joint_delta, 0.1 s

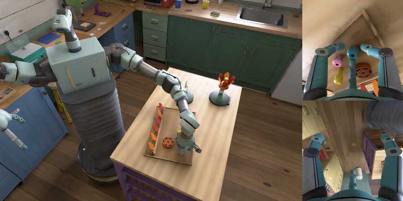R joints -16 128 31 112 -85 103 94, 377 -352 346, 0 0 -100, 0 100 0, 142, tips 0 -82 147, 71 41 147, -71 41 147. L joints 71 39 -70 61 -142 109 -65, 605 353 29, 0 0 -100, 63 -78 0, 46, tips 0 31 147, 27 -16 147, -27 -15 147. Torso joints 406. Base. Camera 995 -51 991, -61 32 -73, 46 89 0

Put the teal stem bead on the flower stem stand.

L499500501500500498501495t500496500i495503500m504502500
